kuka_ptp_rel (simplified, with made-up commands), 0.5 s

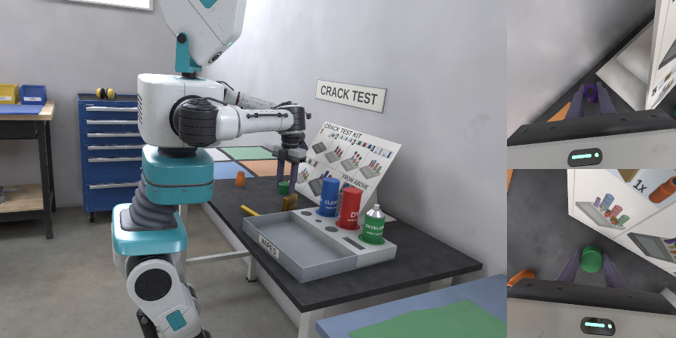R joints 90 -17 -104 49 -81 79 41, 481 131 19, 0 0 -100, 42 -91 0, 50. L joints 93 47 -105 70 -75 44 -16, 679 286 69, 48 -31 -82, -54 -84 0, 26. Torso joints 359. Base. Camera -148 -1114 489, 35 89 -28, 94 -35 8

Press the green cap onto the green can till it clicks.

R: PTP_REL {A1 1.90, A2 0.38, A3 1.12, A4 0.79, A5 0.83, A6 1.51, A7 0.26}
R: GRIP(47.5)
L: GRIP(23.5)
